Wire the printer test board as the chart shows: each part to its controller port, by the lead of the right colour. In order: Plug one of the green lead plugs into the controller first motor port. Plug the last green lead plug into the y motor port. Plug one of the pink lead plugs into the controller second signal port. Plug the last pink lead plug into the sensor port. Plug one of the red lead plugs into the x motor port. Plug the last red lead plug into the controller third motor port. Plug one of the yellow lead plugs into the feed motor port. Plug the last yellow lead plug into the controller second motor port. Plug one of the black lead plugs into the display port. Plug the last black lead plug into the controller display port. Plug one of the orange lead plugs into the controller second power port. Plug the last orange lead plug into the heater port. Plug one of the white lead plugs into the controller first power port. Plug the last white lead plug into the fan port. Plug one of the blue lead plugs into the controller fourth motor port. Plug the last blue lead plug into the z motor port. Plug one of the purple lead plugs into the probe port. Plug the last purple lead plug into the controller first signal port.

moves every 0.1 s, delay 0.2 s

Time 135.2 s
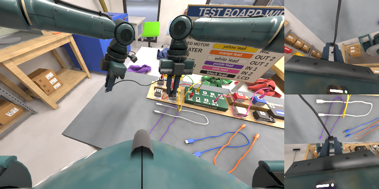C547 R527572318499594467600500497015e593517298 L462571324462590479550501413015e421502300 E500547

B495465483
B495464483
R500500500 B495463483
B495462482
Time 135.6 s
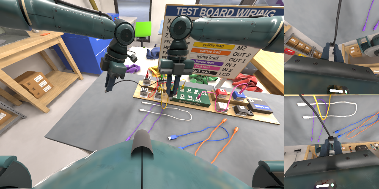C547 R527572318499594467600500497015e591517299 L462571324462590479550501413015e418502299 E500547

B495461481
B494462482
B494463483
B495464483
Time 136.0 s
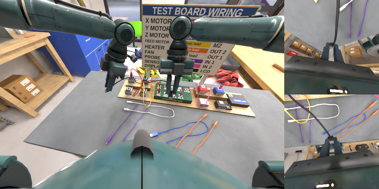C547 R527572318499594467600500497015e593517298 L462571324462590479550501413015e420502300 E500547

B495465483
B495466484
B496468485
B496470486
